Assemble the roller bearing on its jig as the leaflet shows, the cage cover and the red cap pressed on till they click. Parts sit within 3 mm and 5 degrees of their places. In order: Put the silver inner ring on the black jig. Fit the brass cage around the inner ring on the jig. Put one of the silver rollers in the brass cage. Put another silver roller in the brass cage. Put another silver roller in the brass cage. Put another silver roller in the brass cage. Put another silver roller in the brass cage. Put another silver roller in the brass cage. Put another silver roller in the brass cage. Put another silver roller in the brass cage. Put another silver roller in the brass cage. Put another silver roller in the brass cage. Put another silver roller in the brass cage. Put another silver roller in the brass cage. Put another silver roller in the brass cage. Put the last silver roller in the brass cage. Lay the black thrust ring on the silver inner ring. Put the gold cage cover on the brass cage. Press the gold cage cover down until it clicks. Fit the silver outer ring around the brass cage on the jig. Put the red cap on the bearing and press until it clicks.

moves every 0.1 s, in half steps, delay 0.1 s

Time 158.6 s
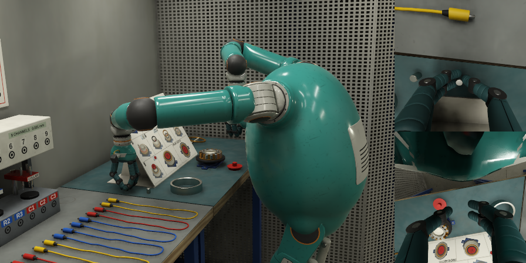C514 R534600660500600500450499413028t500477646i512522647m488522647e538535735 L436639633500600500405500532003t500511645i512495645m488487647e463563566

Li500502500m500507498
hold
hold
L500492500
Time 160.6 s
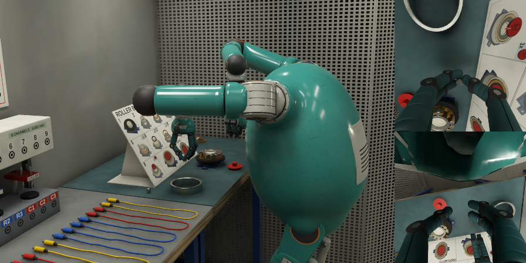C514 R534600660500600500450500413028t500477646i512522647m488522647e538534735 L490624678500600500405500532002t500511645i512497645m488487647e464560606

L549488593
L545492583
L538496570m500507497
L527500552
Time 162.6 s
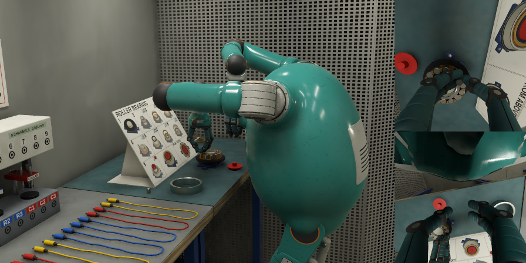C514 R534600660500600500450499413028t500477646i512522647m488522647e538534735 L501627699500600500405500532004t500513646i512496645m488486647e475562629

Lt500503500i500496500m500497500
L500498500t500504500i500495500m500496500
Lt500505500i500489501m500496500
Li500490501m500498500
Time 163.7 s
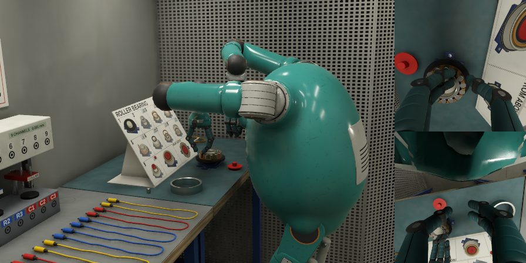C514 R534600660500600500450499413028t500477646i512522647m488522647e538534735 L501627699500600500405500532019t500519646i512483646m488482647e475562629

L498482495t500500499m500500499
L488480474502496501500t500500499
L473484450502494501500t500501500
L460494429500494500500
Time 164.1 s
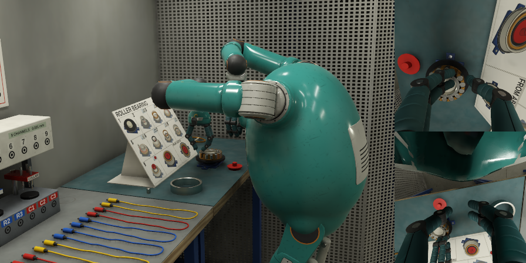C514 R534600660500600499450499413028t500477646i512522647m488522647e538534735 L498623693499600501404499529019t500519645i512483646m488482646e471560623

L454504415498494499500
L454510410498494499500
L454510410500496500500
L454512410500496500500
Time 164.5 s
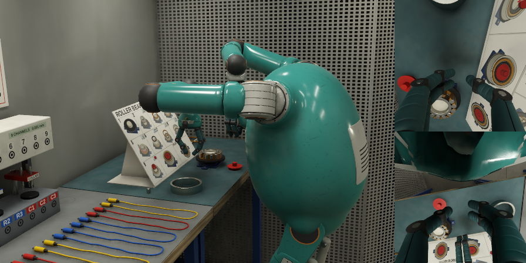C514 R534600660500600499450499413028t500477646i512522647m488522647e538534735 L489624676500600501403499526020t500519645i512483646m488482646e463560603

L451512411498494499500
L451512411498494499500e491492405
L453510412498494499500
L454512410498494499500
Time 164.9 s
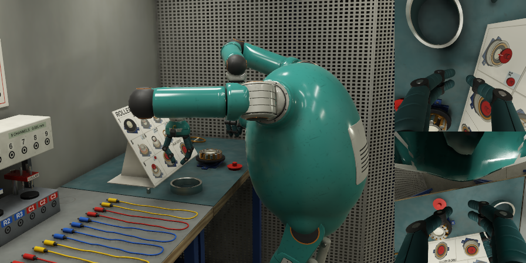C514 R534600660500600499450499413028t500477646i512522647m488522647e538535735 L479626657500600501402500522020t500519645i512483646m488482646e461559581

L453510412500494500500
L450512413499494502500
L450512417499494502500
L451510435498494499500
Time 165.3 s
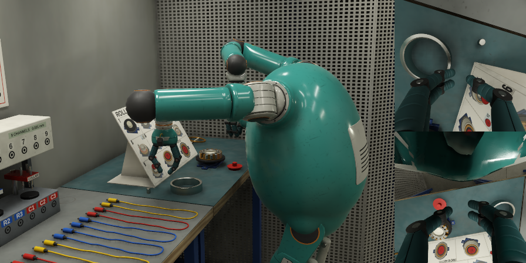C514 R534600660500600500450499413028t500477646i512522647m488522647e538534735 L468629637499600501402499517020t500519645i512483646m488482646e464558561

L452508456498496499500
L462514478500498500500
L474516494
L488512501
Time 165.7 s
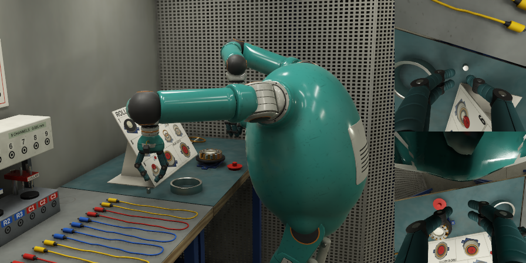C514 R534600660500600500450499413028t500477646i512522647m488522647e538535735 L459632629500600501401500515020t500519645i512483646m488482646e466558556

L497504503
hold
hold
L493508490
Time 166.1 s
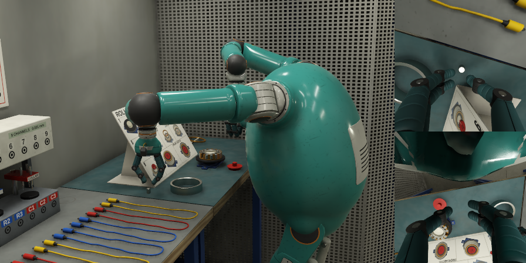C514 R534600660500600500450499413028t500477646i512522647m488522647e538534735 L458633629500600500401500515020t500519645i512483646m488482646e466559556

L488516483
L491522487498498499500e502502496
L498524495e498504504
L499520502500500500500
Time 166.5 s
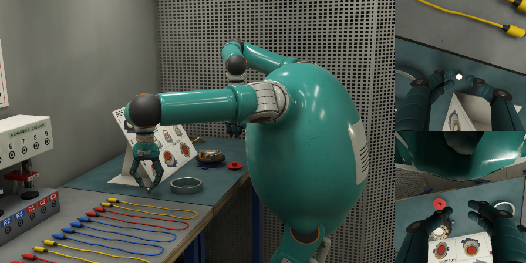C514 R534600660500600500450499413028t500477646i512522647m488522647e538534735 L456637627500600500401500514020t500519645i512483646m488482646e466559555

L500516500
L500506500
hold
hold
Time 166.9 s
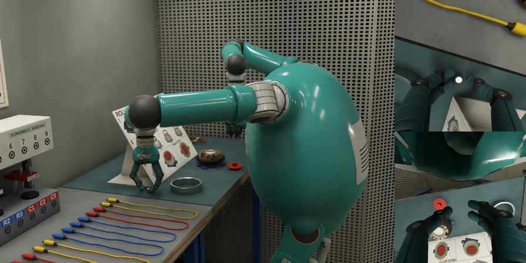C514 R534600660500600500450499413028t500477646i512522647m488522647e538534735 L456639627500600500401500514020t500519645i512483646m488482646e466560556

Lt500496500i500504500m500503500
Lt500495500
Lt500495500i500505500m500504500
Lt500495500i500505500m500504500
Lt500495500i500505500
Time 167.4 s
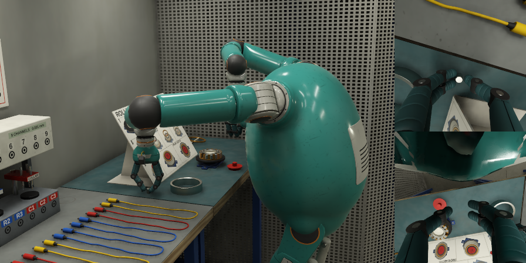C514 R534600660500600500450499413028t500477646i512522647m488522647e538535735 L456639627500600500401500514011t500514645i512487646m488485646e466560556

Lt500495500i500505500m500504500
Lt500499500i500505500m500504500
Lt500498499i500501499m500501500
Lt500495498i500502499m500502499
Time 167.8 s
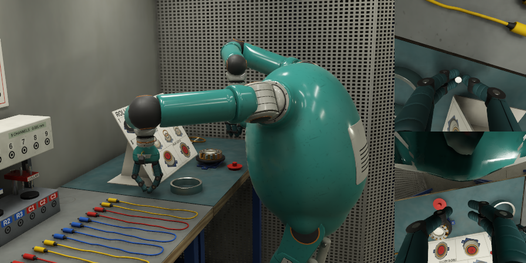C514 R534600660500600500450499413028t500477646i512522647m488522647e538535735 L456639627500600500401500514005t500512646i512492647m488488647e466560556

Lt500491496i500504498m500504498
Lt500491496i500505498m500505498
Li500506497m500507497
Li500506498
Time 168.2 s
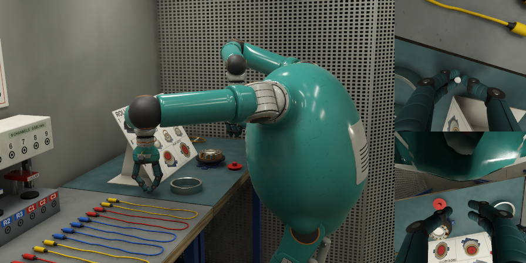C514 R534600660500600500450499413028t500477646i512522647m488522647e538535735 L456639627500600500401500514002t500509645i512492646m488488646e466560556

Li500505498
hold
hold
L500494500
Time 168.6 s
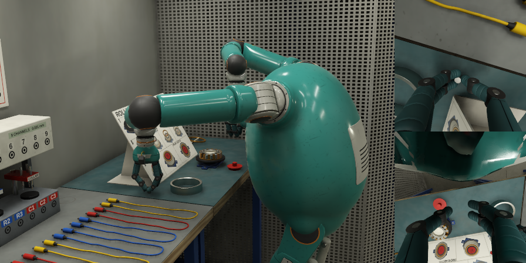C514 R534600660500600500450499413028t500477646i512522647m488522647e538535735 L456639627500600500401500514001t500509645i512493646m488488646e466560556

L504484502
L523474508
L544468518
L557472544
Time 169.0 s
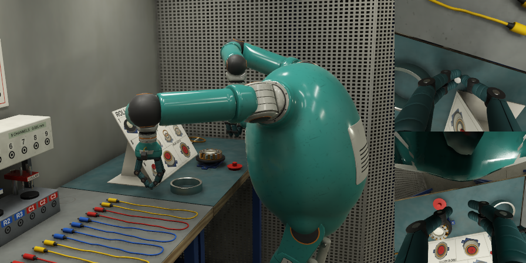C514 R534600660500600500450499413028t500477646i512522647m488522647e538535735 L463633630500600500401500514001t500509645i512493646m488488646e466558556

L559480572
L557486586i500503499m500508497
L555486590e484504592
L554486589e488500596
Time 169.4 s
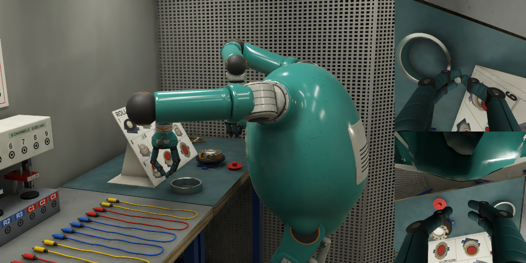C514 R534600660500600500450500413028t500477646i512522647m488522647e538534735 L474630646500600500401500514001t500509645i512493646m488488646e462560573

L552484588
L552486588
L551484590
L551486590502500501500
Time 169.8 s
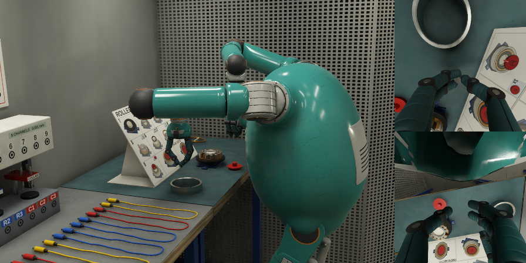C514 R534600660500600500450500413028t500477646i512522647m488522647e538534735 L485627666500600499401500514001t500509645i512493646m488488646e462561595

L551486590
L550484587
L549486584
L544490576
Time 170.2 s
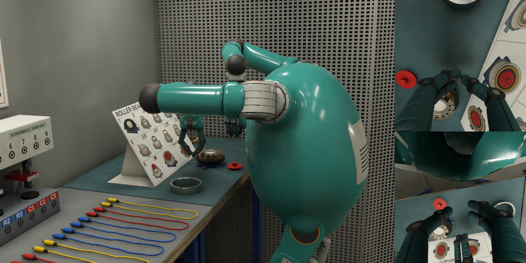C514 R534600660500600500450500413028t500477646i512522647m488522647e538534735 L496623685500600500401500514001t500509645i512493646m488488646e468560616

L538494562
L527500546
L517506530
L508504515
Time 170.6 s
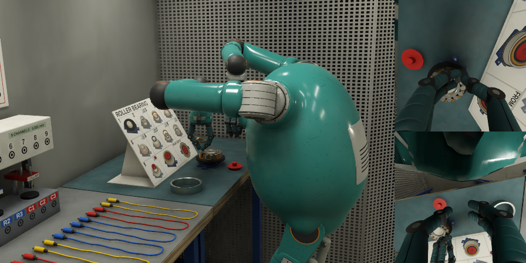C514 R534600660500600500450500413028t500477646i512522647m488522647e538534735 L503623696500600500401500514001t500509645i512493646m488488646e474561627

hold
L500500500
hold
L500502500
L500506500
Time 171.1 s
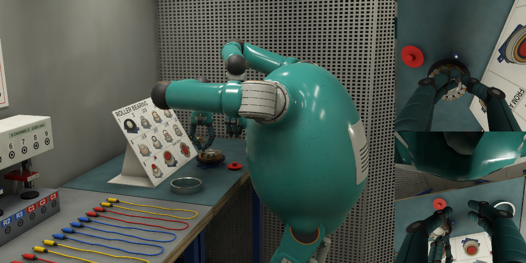C514 R534600660500600500450499413028t500477646i512522647m488522647e538534735 L503624696500600500401500514001t500509645i512493646m488488646e474561628

L500512500
L500514500i500502499m500509496
L500516500
hold
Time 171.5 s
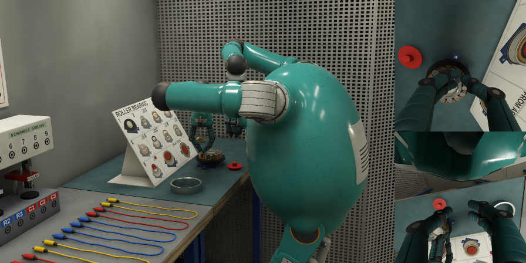C514 R534600660500600500450499413028t500477646i512522647m488522647e538534735 L503627696500600500401500514001t500509645i512493646m488488646e474562628

hold
L500500500
hold
Lt500495498i500501500m500506498
Lt500498499m500502499
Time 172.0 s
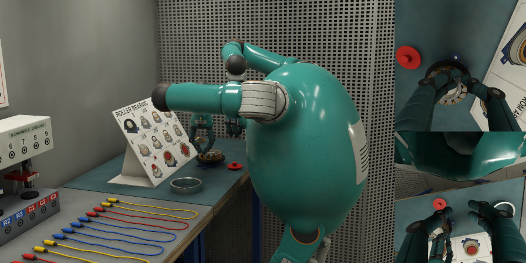C514 R534600660500600500450499413028t500477646i512522647m488522647e538534735 L503627696500600500401500514001t500509645i512493646m488488646e474563628

Lt500501500i500499500m500499500
Lt500502500i500498500m500498500
Lt500503500i500496500m500497500
Lt500504500i500495500m500496500
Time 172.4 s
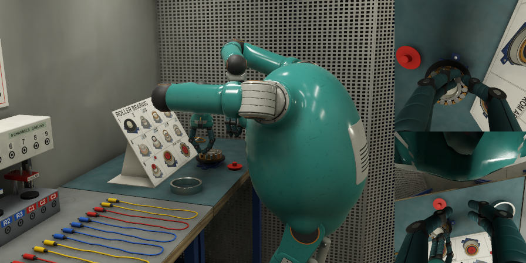C514 R534600660500600500450499413028t500477646i512522647m488522647e538534735 L503627696500600500401500514006t500512645i512492646m488486646e474563628

Lt500506500i500490500m500494500
Lt500505500m500496500
Li500495500m500499500
Lt500502500i500498501m500501500
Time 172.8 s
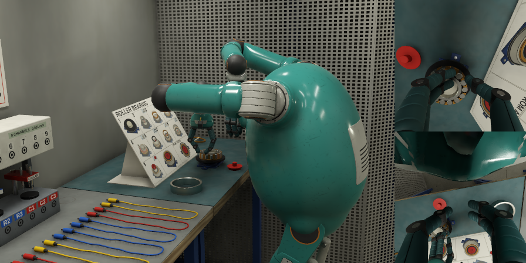C514 R534600660500600500450499413028t500477646i512522647m488522647e538534735 L503627696500600500401500514019t500519645i512482647m488482646e474563628

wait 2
Rt500497501i500502501m500503501
Rt500485504i500515504m500515504
Rt500469504i500533504m500532504
Rt500456499i500539500m500543499
Ri500536496m500533497
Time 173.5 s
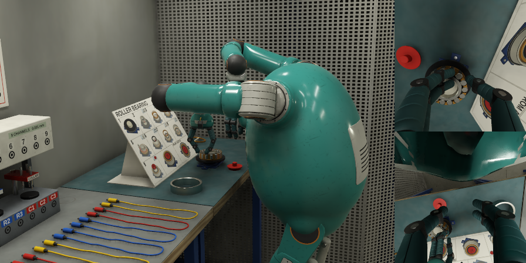C514 R534600660500600500450499413073t500454650i512545652m488544651e538534735 L503627696500600500401500514019t500519645i512482647m488482646e474563628

Rt500480496m500522495
Rt500489497i500511497
Rt500494498
Rt500498499
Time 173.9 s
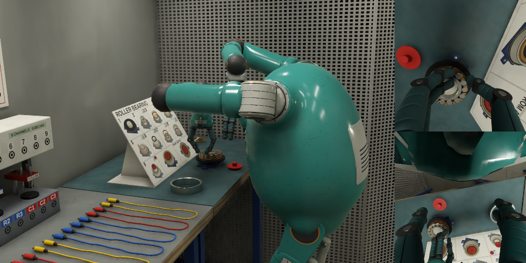C514 R534600660500600500450499413126t500424646i512573647m488573647e538534735 L503627696500600500401500514019t500519645i512482647m488482646e474563628

Rt500509500i500492499m500491500 L500494500t500501500m500499500
Rt500513500i500488500m500487500 L500484500
Rt500511499i500490499m500488500 L492476490500504500500t500509500i500491500m500491500
Rt500508499i500490499m500489499 L480472471501512498500t500517500i500483500m500483500
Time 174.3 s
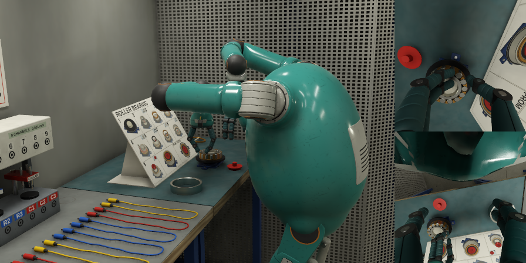C514 R534600660500600500450499413111t500435646i512563647m488562647e538534735 L503625696500600500401500515021t500520645i512482647m488481646e473561627

Rt500506500i500489500m500488500 L465472451501518498500t500523500i500476500m500477500
Rt500506500i500488500m500488500 L453476434498520499500t500526500i500474500m500474500
Rt500506500i500488500m500487497 L449480425498520499500t500526500i500473500m500473500
Rt500507500i500488495m500488492 L449484424498520499500t500527500i500475500m500473500
